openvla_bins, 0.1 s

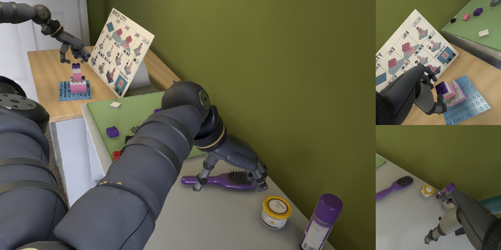R 76 113 637, -9 82 56, 96 -9 28, 96, tips 15 -12 123, 21 106 124, 4 106 125, -13 107 122, -28 104 102. L -460 -251 1324, -9 83 56, -95 10 -29, 23, tips 16 -20 106, 17 -73 107, 6 -44 74, -10 -41 64, -22 -39 58. Base. Camera 1492, 9 -83 -56

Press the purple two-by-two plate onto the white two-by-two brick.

128 128 128 128 128 128 255 128 128 128 128 128 128 128 128 128 128 128 128 128 128 128 128 128 128 128 128 128 18 128 125 128 128 131 128 128 128 128 128 128 128 128 128 128 128 128 128
